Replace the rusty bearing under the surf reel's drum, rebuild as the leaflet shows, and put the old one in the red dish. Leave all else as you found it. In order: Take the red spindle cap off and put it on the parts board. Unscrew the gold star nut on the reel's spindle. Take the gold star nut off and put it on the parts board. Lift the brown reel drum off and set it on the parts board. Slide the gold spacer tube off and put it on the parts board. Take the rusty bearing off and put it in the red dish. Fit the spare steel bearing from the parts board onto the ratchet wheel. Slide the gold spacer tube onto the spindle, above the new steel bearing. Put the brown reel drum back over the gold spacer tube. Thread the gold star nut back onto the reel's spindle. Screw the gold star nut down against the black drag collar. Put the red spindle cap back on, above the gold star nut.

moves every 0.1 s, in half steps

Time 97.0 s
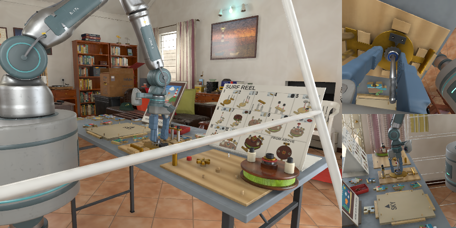C510 R481572493493600494425491435040e447423475

R496406499
R496394499
R499394498
R500406494
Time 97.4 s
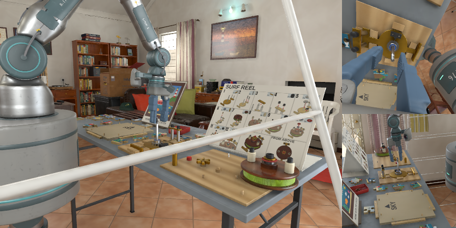C510 R481552493494600495425492435040e435412468

R505432483
R511462466500500500500
R520492441502500499487
R527518420
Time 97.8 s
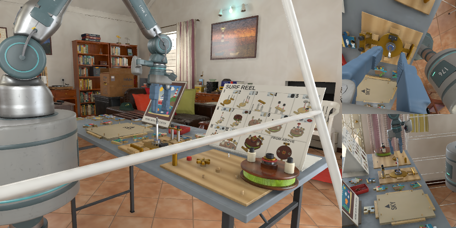C510 R483544486494600495425493435040e431407461

R532534405503500497500
R535540402
R533540399502500494500
R536540400502500494500
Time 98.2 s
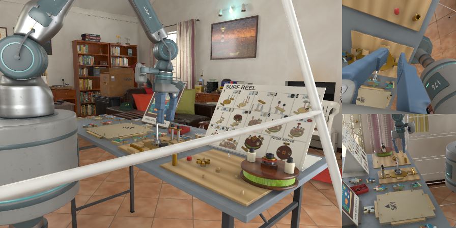C510 R490551467496600498425496434027e438410453

R533540401502500495500
R533540404
R529536415500500496500
R525532431500500496500
